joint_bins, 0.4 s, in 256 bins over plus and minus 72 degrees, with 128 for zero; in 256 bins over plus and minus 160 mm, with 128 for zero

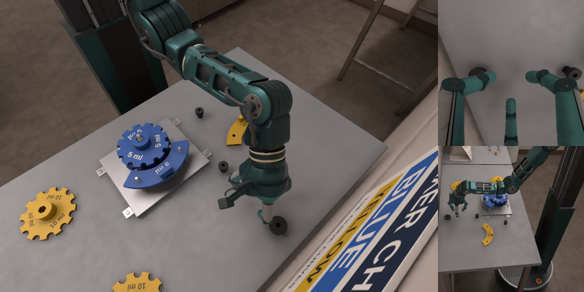R joints -2 24 72 -25 -65 -139, 573 -21 65, 0 0 -100, -83 57 0, 54, tips 0 -36 152, 31 18 152, -31 18 152. Torso joints 825. Base. Camera 663 -193 575, -42 32 -85, 65 76 -3

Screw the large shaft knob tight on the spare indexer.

128 130 123 128 130 129 93 128 128 128 128 128 128 128 128 128 128 142 128 128
